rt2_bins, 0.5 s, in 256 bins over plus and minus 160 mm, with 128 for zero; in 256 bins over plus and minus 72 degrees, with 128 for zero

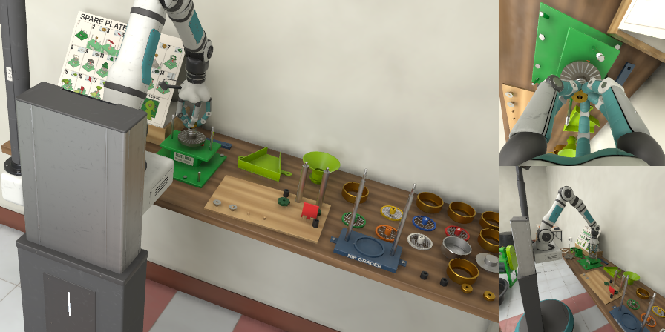R 540 9 140, -1 0 -100, 84 -54 -1, 19, tips 0 -15 145, 12 -3 144, 9 13 145, -7 20 146, -9 -16 144. Base. Camera -1107 -654 1119, 82 22 -53, 34 -93 13

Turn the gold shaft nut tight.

0 129 131 127 128 128 125 254 128 128 128 126 122 128 132 125 128 132 131 128 128 130 126 128 128 128
